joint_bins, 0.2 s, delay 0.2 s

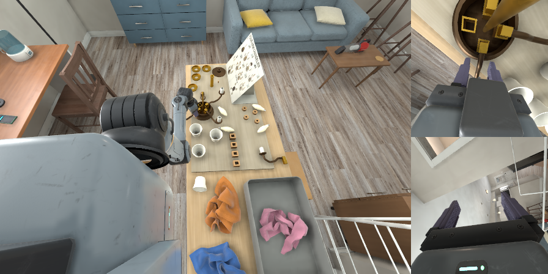R joints -20 138 -18 126 57 -50 26, 579 -395 1481, 98 -5 18, 18 24 -95, 94. L joints 6 4 90 84 -23 -80 -35, 142 677 870, 17 11 -98, 54 -84 0, 42. Torso joints 610. Base. Head 85 63. Camera 165 62 1723, 4 44 -89, 100 -9 0

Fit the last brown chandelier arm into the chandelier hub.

128 128 128 128 128 128 128 255 137 128 133 147 124 108 126 115 128 128 128 128 128 128
